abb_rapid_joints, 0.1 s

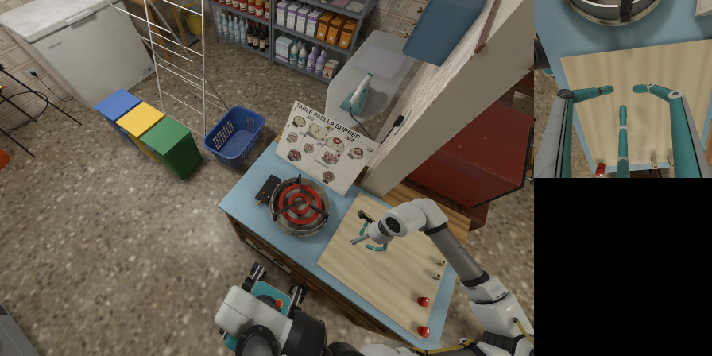R joints 97 61 -88 114 -87 92 -82, 446 -219 921, 0 2 -100, 70 -71 -2, 42, tips 0 -27 199, 24 14 199, -24 14 199. Torso joints 293. Base. Camera 106 23 1800, 42 23 -88, 47 -88 -1
MoveAbsJ [97.3,61.4,-88.1,114.4,-86.7,92.4,-81.6], vmax, fine, tool0;
g_MoveTo 42.2;
Set_thumb [0.0,-27.4,199.0];
Set_index [24.1,13.7,199.5];
Set_middle [-23.7,13.9,199.5];
Set_torso [293.5];
Set_base [0.0,0.0,0.0];

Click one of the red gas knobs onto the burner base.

MoveAbsJ [96.5,73.4,-87.6,114.5,-87.6,93.0,-68.0], vmax, fine, tool0;
Set_index [24.0,13.5,199.4];
Set_middle [-24.1,13.3,199.2];
Set_base [0.0,-0.1,0.0];
